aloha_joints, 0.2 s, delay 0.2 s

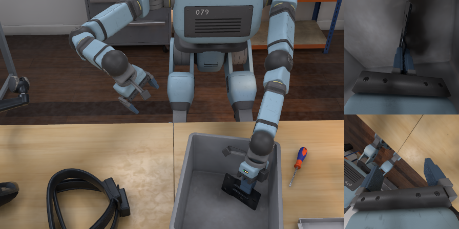R joints 84 38 -66 70 -73 106 -7, 693 -293 323, -24 40 -88, 64 -62 -46, 94. L joints 72 -10 -38 16 40 -71 64, 856 40 65, 19 -19 -96, -69 68 -27, 3. Torso joints 225. Camera 1706 -193 1089, -77 -1 -64, 1 100 -2
[1.258, -0.181, -0.665, 0.275, 0.697, -1.247, 1.114, 0.03, 1.459, 0.665, -1.146, 1.221, -1.275, 1.857, -0.123, 1.00, 0.225]

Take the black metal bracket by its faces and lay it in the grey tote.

[1.257, -0.181, -0.665, 0.275, 0.697, -1.246, 1.115, 0.14, 1.459, 0.666, -1.146, 1.221, -1.275, 1.857, -0.123, 1.00, 0.225]
